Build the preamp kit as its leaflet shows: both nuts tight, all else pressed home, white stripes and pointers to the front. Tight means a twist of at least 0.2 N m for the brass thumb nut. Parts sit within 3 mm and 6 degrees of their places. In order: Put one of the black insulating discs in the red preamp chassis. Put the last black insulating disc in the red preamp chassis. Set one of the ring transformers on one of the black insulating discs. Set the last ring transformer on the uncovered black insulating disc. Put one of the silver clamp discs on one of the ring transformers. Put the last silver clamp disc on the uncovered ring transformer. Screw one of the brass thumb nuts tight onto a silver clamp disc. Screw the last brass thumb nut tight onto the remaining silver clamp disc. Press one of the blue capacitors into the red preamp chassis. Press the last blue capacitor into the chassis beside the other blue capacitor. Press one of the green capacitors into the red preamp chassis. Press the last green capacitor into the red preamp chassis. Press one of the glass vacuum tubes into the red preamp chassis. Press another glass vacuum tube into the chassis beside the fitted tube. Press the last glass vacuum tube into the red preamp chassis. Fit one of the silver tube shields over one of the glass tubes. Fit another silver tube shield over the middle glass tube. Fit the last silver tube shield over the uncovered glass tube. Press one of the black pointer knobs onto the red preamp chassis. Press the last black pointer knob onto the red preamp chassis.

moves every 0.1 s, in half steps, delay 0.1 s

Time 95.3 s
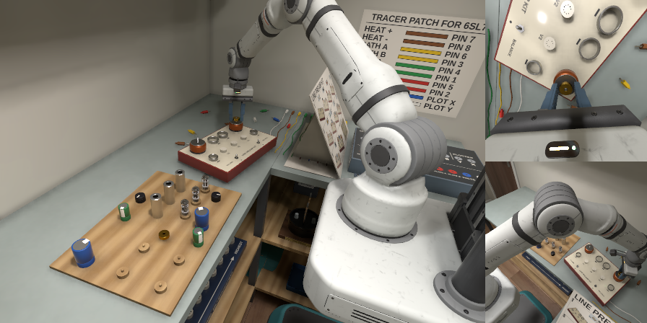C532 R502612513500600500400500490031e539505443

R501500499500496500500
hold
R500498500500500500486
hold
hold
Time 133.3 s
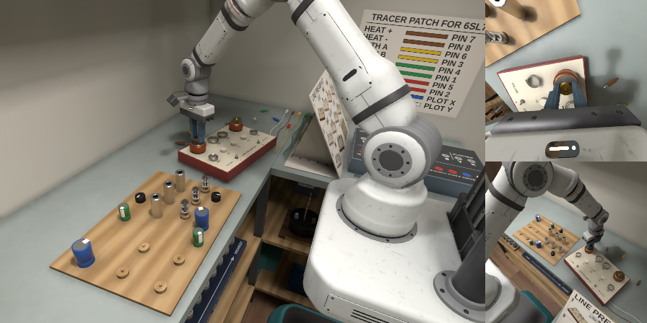C532 R470612466500600500430500571023e523494418

R500500500500612500500
R501500499500612500500
R501500499500610500500
R501500499500610500500
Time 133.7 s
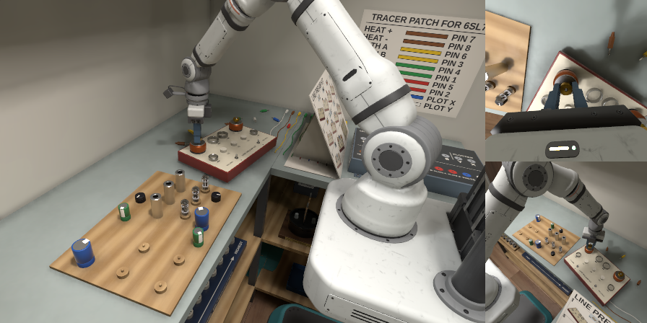C532 R470612466500600500506500600023e523494418

R501500499499612499500
R501500499499612499500
R500500497500610500500
R500500497500610500500
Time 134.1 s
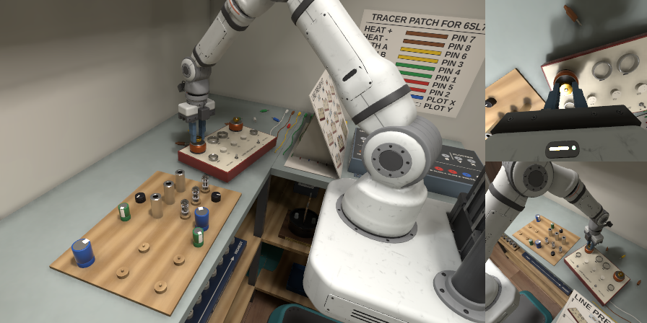C532 R470612467500600500578500563023e523494418

R500500497499612499500
R500500497499612499500
R500500497500610500500
R500500497500610500500
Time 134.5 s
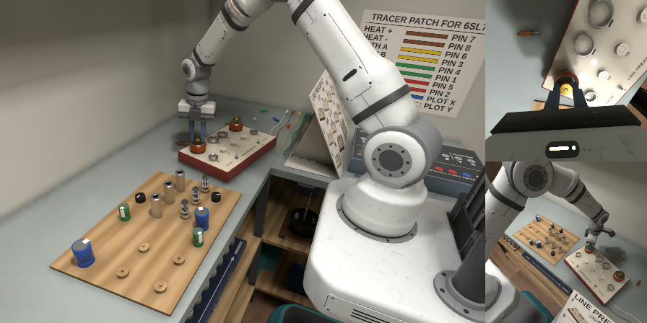C532 R470612467500600500599500485023e523494418

R500500497499610499500
R500500497500612500500
R500500497500612500500
R499500499499610499500
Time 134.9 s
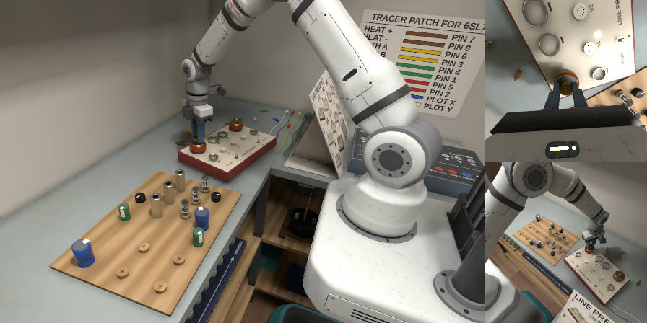C532 R470612466500600500555500416023e523494418

R499500499500610500500
R499500499500604500500
R499500499500574500500
R499500499500540500500
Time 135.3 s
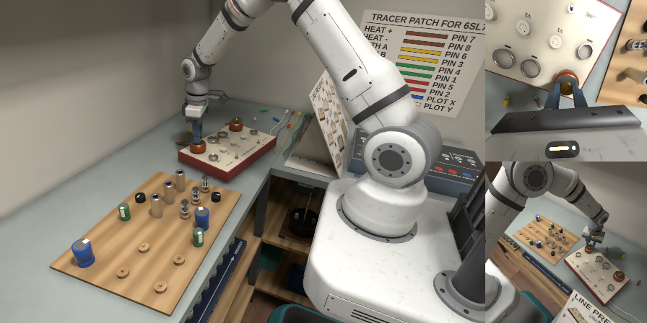C532 R470612466500600500481500402023e523494418

R499500499500516500500
hold
hold
R499500499500498500510
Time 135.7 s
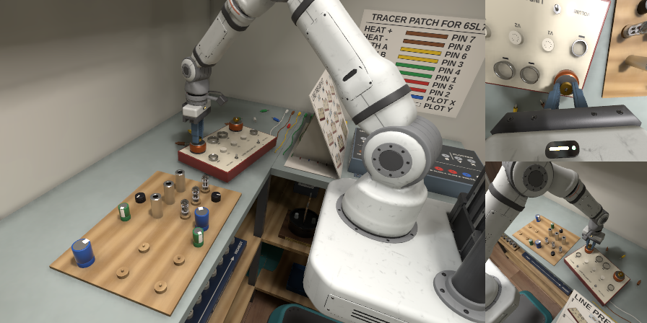C532 R470612466500600500469500405023e523494418

R499500499500498500508
hold
R500500500500500500500
R500500500500492500500
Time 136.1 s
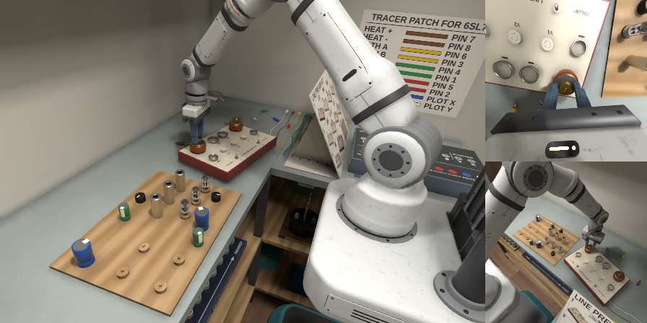C532 R470612466500600500470500405031e523494418

R500498500500454500500
R500498500500412500500
R500500500500394500500
R500500500500390500500
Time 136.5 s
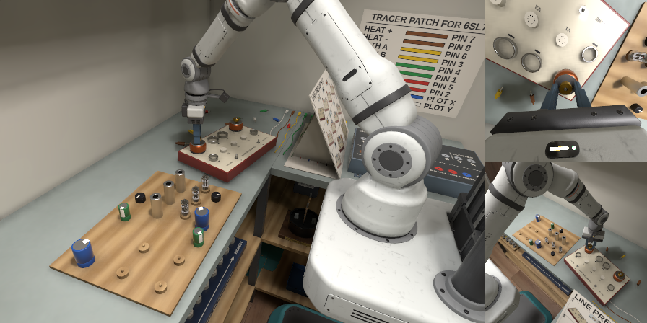C532 R470612466500600500514500401031e523494418

R500500500500388500500
R501498501499388501500
R501500501499390501500
R500500500500390500500
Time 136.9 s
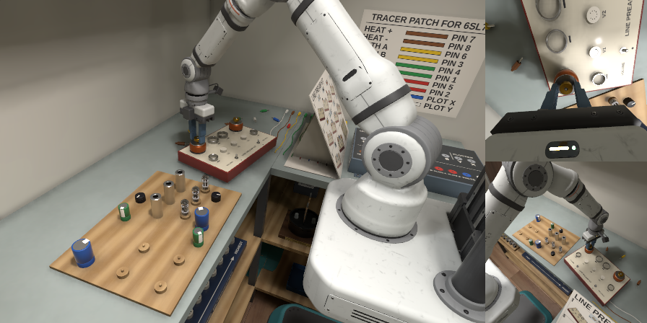C532 R470612466500600500583500444031e523494418

R500500497500390500500
R501498499500390500500
R501498501500388500500
R500500500500388500500
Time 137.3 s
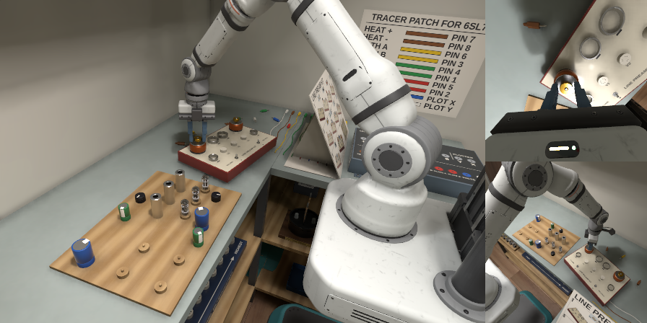C532 R470612466500600500597500523031e523494418

R500500500500390500500
R500500500500390500500
R500500500500390500500
R500500500500390500500
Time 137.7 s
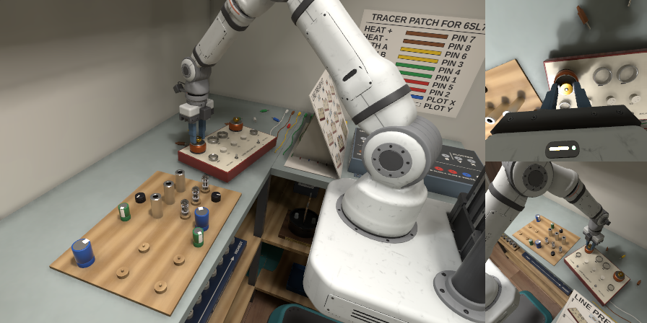C532 R470612466500600500549500587031e523494418

R500500500500388500500
R500500500500388500500
R500500500500390500500
R500498500500390500500
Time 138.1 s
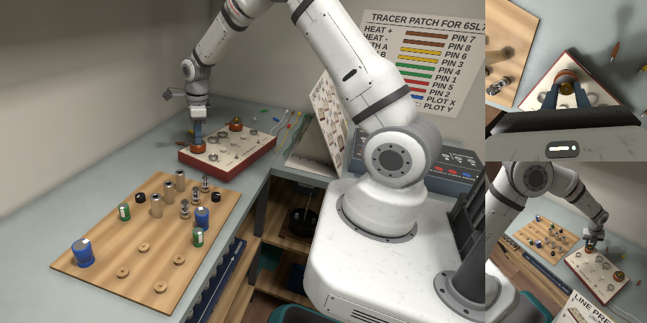C532 R470612466500600500468500595031e523494418

R500498500500390500500
R500500500500390500500
R501500499500388500500
R501500499500388500500
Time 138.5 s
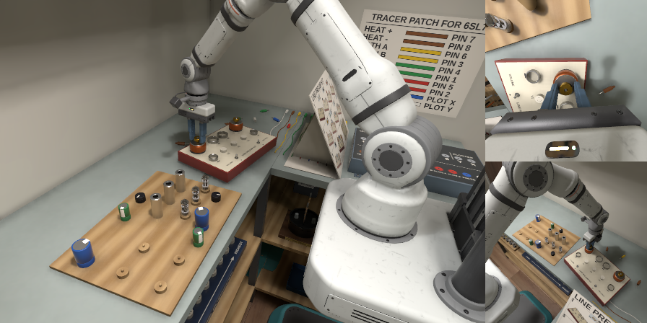C532 R470612466500600500408500540031e523494418

R500498500499390501500
R500500500499396501500
R501500501500426500500
R500500500500462500500
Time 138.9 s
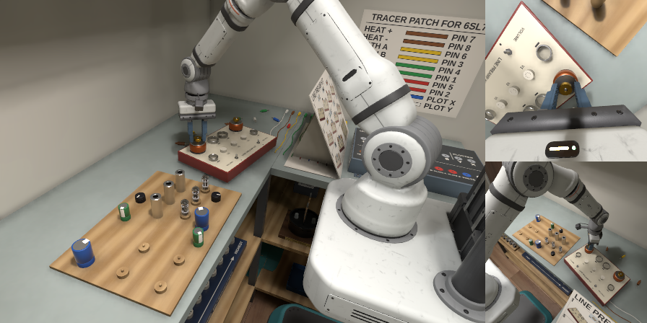C532 R470612466500600500407500464031e523494418

R500500500500486500500
R500500500500496500500
hold
R500498500500500500486
hold
